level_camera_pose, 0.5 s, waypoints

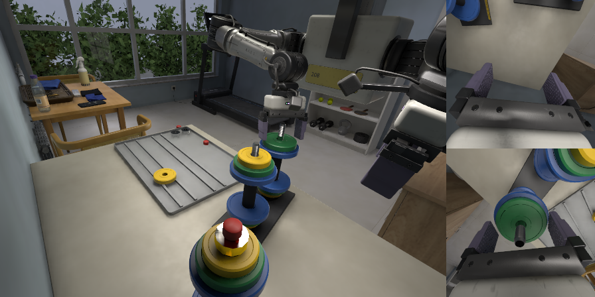R 173 252 560, 3 98 -19, -99 0 -16, 94. L 251 171 278, -13 99 12, 66 0 75, 94. Base. Camera 479, 3 48 88, 100 -6 0
R543563390503598481401500484094 L563543319487599512566500575094 B500500500

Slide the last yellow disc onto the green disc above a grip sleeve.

R540542392502598478401499488094
